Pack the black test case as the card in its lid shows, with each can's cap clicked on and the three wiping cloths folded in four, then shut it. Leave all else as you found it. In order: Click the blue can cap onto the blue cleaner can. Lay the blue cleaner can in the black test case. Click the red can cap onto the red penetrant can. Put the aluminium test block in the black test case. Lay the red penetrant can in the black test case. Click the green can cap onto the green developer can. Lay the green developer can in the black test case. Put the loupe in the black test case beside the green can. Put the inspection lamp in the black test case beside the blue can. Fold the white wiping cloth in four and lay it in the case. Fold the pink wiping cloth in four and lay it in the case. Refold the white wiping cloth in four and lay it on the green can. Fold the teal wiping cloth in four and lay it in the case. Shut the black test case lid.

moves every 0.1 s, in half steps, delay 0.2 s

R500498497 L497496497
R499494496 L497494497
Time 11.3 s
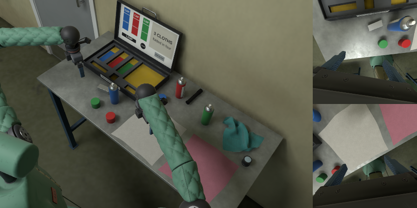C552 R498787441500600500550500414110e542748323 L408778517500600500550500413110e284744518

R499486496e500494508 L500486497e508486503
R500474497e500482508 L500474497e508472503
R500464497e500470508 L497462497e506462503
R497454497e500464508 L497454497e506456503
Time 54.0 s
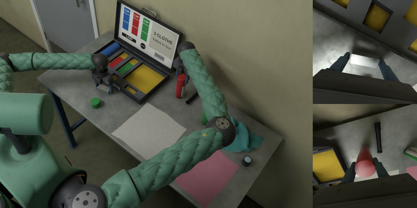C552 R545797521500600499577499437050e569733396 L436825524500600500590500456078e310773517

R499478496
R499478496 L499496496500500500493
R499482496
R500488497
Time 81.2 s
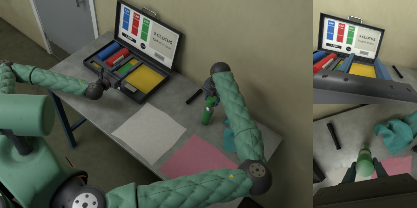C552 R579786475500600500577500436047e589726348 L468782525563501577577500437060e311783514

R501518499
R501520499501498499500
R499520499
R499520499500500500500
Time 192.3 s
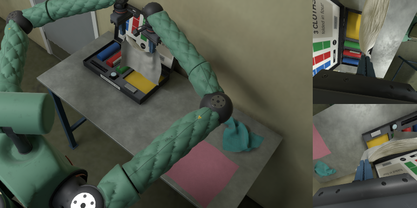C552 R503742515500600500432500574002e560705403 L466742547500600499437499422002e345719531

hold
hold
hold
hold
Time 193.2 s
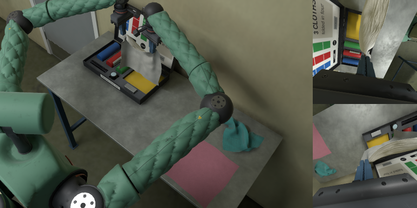C552 R505742514500600500432500574002e561706401 L467742545500600499437499423002e346719531

R544498462 L542498463
R548498458e526510467 L546498459
R549498456e527506464 L551498458
R548496455 L551498458
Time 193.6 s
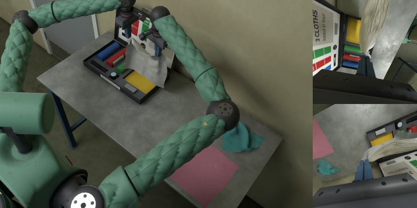C552 R513742507500600500432500573002e567707394 L476742539500600500437500422002e354719532

R548498455 L549498459
R549498456 L549498459e561502500
R549498456 L551498458e559498499
R549498456 L551498458e561498498
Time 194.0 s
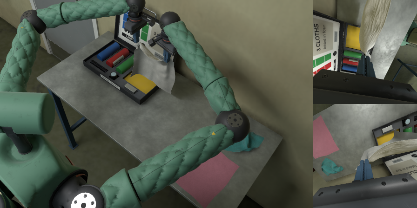C552 R523742498500600500432500573002e574708383 L486742531500600500437500422002e364718532

R548498455 L551496458
R548498455e519510462 L548498458
R551498455e520508460 L551498458
R549498456 L551498458
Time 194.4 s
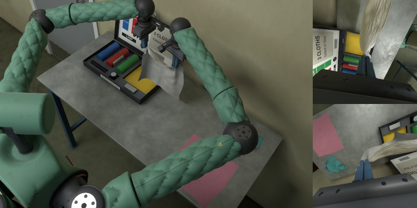C552 R534743490500600500432500574002e579709373 L497742522500600500437500422002e374717531

R548500458 L549500459
R548500458 L548504460
R546508459 L543516464
R542520463e514520468 L535530473
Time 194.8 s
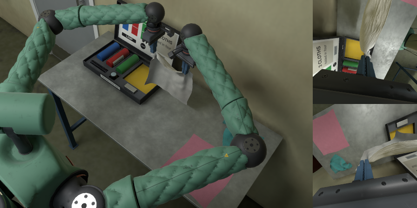C552 R544743481500600500432500574002e583711362 L508743514500600500437500422002e385716530

R529538475e509524480 L522546482e528524498
R512552489e506528495 L504556493501500499500
R496558493503500497500 L490556493503500497500
R488556490504500496500 L483556485504500496500
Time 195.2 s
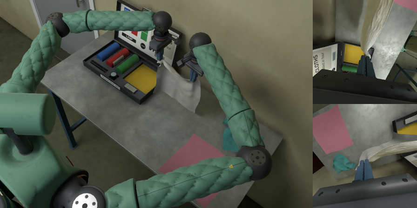C552 R551751475500600500432500574002e586715355 L513752510500600501437500422002e389720529

R481554480504500496500 L478552477506500495500
R477550472504500496500 L475546471506500495500
R474546470506500495500 L473542468506500495500
R471542467506500495500 L471542467504500496500
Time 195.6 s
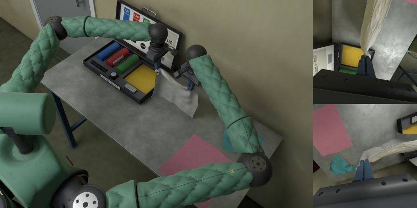C552 R548763472503600503432499574002e588720351 L509764506504600504437506422002e385726531

R470540465506500495500 L470540465504500496500e481522504
R469538464506500495500e506522480 L470540462504500496500
R467538462506500497500e505520482 L469536464506500495500
R467536462506500497500e505520482 L470536462506500495500
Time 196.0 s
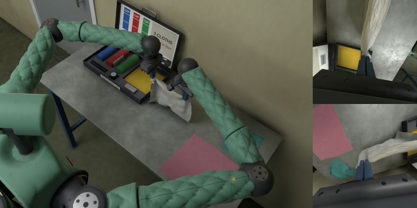C552 R542773465507599508432499573002e589725345 L503773499507599508437511423002e379729532

R467542462504500496500e503522486 L469540461504500496500
R470538465504500496500 L470538465503500497500
R470540465504500496500 L470540465503500497500
R470540465504500496500 L470540465506500497500
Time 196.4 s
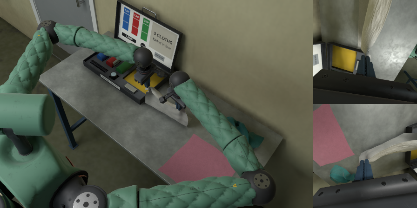C552 R536781457509599512432498573002e590728339 L497782491510599512438516423002e375734532

R469540464503500497500 L470540465506500497500
R469540464504500499500 L470538465504500496500
R469540464506500497500 L471540464504500496500
R469542464504500496500 L471542464
